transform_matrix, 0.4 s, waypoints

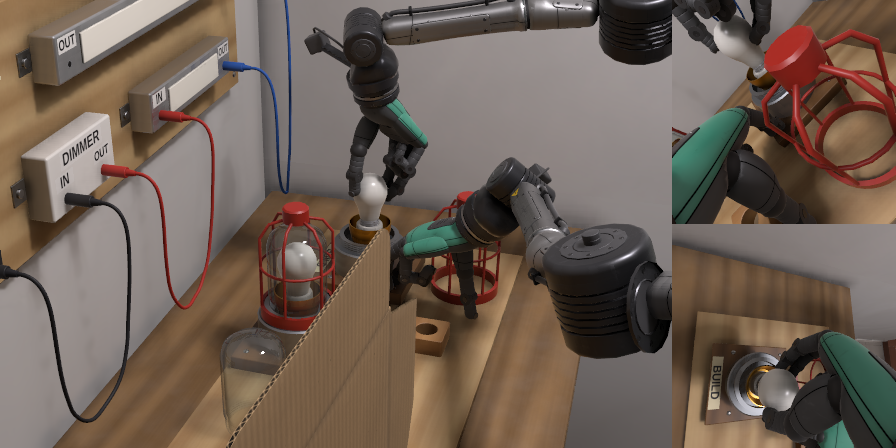R 611 -316 145, 18 30 -94, -49 -80 -35, 40, tips 17 18 124, 24 74 125, 6 73 124, -10 43 56, -22 42 51. L 508 -248 36, 8 -2 -100, -96 27 -8, 96, tips 15 12 123, 23 -106 124, 6 -107 126, -10 -41 67, -21 -39 60. Base. Camera 247 929 736, 28 -85 -45, -95 -31 -1
right matrix: 0.854 -0.488 0.182 0.611 -0.521 -0.800 0.297 -0.316 0.001 -0.348 -0.937 0.145; gripper: 0.040; thumb: 0.017 0.018 0.124; index: 0.024 0.074 0.125; middle: 0.006 0.073 0.124; ring: -0.010 0.043 0.056; little: -0.022 0.042 0.051
left matrix: -0.268 -0.960 0.080 0.508 -0.964 0.267 -0.018 -0.248 -0.005 -0.082 -0.997 0.036; gripper: 0.096; thumb: 0.015 0.012 0.123; index: 0.023 -0.106 0.124; middle: 0.006 -0.107 0.126; ring: -0.010 -0.041 0.067; little: -0.021 -0.039 0.060
base: 0.000 0.000 0.000

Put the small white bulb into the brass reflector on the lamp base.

right matrix: 0.522 -0.804 0.286 0.612 -0.853 -0.486 0.190 -0.316 -0.014 -0.343 -0.939 0.142; gripper: 0.043; thumb: 0.016 0.017 0.124; index: 0.024 0.076 0.125; middle: 0.006 0.075 0.124; ring: -0.010 0.043 0.055
left matrix: -0.270 -0.962 0.047 0.508 -0.963 0.270 -0.011 -0.247 -0.002 -0.048 -0.999 0.028; middle: 0.008 -0.106 0.127; little: -0.021 -0.038 0.061
